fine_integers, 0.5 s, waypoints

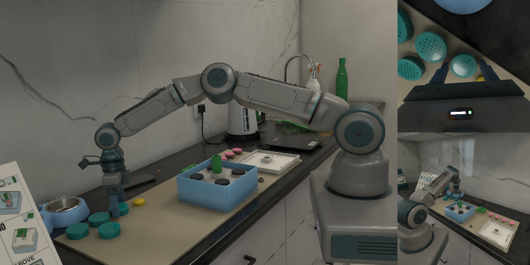R 737 14 25, -1 0 -100, 22 -98 -1, 73. Base. Camera 260 975 506, 21 -95 -25, -98 -20 -7
73745,1404,2550,-31175,-3445,82,7316,0,0,0

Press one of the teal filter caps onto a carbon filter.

73788,1387,2606,-31201,-3446,77,4716,-3,-3,0
